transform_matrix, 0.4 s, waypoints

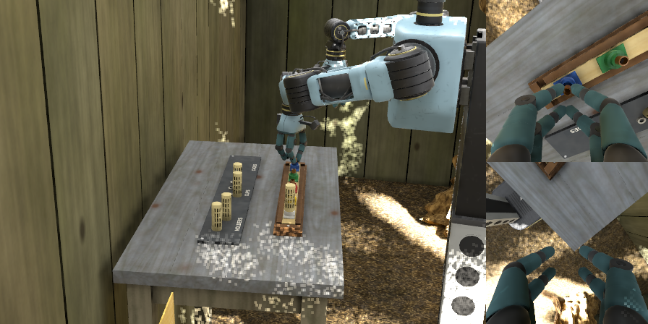R 339 -382 179, 0 0 -100, 86 -50 0, 34, tips 18 -25 131, 19 25 131, -19 25 131, -19 -26 131. L 413 -152 59, -1 -1 -100, 33 94 -1, 7, tips 19 12 131, 19 -11 132, -19 -8 131, -19 5 131. Base. Camera -30 1675 734, 29 -89 -35, -95 -31 1
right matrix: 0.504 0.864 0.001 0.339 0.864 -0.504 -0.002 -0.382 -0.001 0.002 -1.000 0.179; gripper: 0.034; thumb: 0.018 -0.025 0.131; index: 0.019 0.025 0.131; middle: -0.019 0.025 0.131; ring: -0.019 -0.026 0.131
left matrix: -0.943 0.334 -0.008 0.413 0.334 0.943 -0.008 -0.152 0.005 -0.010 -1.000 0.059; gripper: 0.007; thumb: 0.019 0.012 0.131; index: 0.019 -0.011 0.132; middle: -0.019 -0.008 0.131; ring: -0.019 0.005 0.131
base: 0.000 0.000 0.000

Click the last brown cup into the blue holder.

right matrix: 0.508 0.861 0.001 0.339 0.861 -0.508 -0.002 -0.382 -0.001 0.002 -1.000 0.179; gripper: 0.035; ring: -0.019 -0.025 0.131
left matrix: -0.943 0.334 0.002 0.413 0.334 0.943 -0.007 -0.152 -0.004 -0.006 -1.000 0.058; gripper: 0.000; thumb: 0.019 0.010 0.130; index: 0.019 -0.006 0.130; middle: -0.019 -0.003 0.129; ring: -0.019 0.000 0.129
